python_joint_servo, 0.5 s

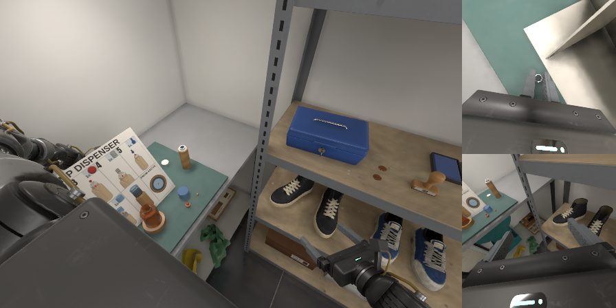R joints 7 23 -25 127 -45 -39 -135, 445 -46 187, 56 71 -43, 78 -62 0, 110. L joints 16 84 -82 55 4 49 -124, 288 737 49, 42 -35 -84, -64 -77 0, 15. Torso joints 841. Base. Head 33 46. Camera 118 45 738, 58 38 -72, 55 -84 0
right.servo_j([0.115, 0.398, -0.441, 2.219, -0.787, -0.689, -2.357])
right.gripper.move(0.110)
left.servo_j([0.280, 1.460, -1.437, 0.961, 0.071, 0.853, -2.156])
left.gripper.move(0.015)
torso.move(0.841)
base.move(0.000, 0.000, 0.000)
head.move(0.578, 0.801)

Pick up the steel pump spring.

left.servo_j([0.406, 1.634, -1.289, 1.120, -0.306, 0.856, -2.316])
left.gripper.move(0.008)
